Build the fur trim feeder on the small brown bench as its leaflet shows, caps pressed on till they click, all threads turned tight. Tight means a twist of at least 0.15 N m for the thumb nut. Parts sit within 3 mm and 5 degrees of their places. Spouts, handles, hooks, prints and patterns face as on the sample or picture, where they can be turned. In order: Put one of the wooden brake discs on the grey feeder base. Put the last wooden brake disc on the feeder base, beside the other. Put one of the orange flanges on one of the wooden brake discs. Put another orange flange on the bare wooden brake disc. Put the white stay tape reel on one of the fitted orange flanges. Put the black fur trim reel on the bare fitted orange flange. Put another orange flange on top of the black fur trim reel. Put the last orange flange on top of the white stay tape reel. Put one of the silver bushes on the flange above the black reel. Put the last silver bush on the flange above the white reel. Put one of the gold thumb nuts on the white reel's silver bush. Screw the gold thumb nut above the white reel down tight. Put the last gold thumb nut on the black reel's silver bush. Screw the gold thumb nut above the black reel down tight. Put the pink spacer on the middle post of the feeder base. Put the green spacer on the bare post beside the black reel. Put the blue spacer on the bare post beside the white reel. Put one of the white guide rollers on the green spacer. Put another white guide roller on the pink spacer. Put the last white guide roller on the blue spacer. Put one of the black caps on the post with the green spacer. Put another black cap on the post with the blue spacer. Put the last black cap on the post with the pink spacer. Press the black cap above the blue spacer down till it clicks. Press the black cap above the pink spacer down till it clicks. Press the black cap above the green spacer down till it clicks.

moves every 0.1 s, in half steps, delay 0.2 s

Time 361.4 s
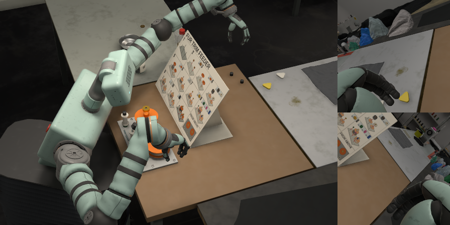C543 R504796522500600500585500553032t513517605i518561605m503561605e452795459 L573814695492595471409505540038t513486604i518435605m504436605e489798699

L523592470495494498500
L521588471496494500500
L517576476496496500500
L511562483497496499500
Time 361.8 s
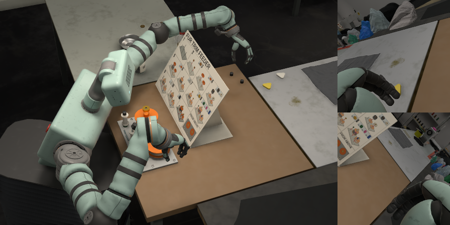C543 R504796522500600500585500553032t513517605i518561605m503561605e452795459 L577833690494594467407506536038t513486604i518435605m504436605e488802702

L504546491
L499530498
L497512499
hold
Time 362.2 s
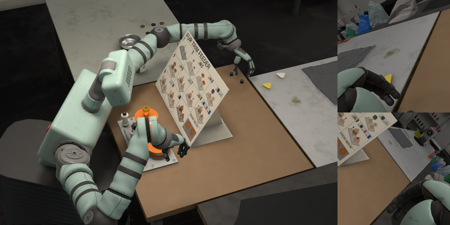C543 R504796522500600500585500553032t513517605i518561605m503561605e452795459 L580846687494594466406507534038t513486604i518435605m504436605e489808702

L496496497
hold
Lt500497500i500502500m500502500
L499504494t500495500i500504500m500504500e506502495
L499512489m500504500e509506495
L499516489t500496500i500504500m500504500e509508495
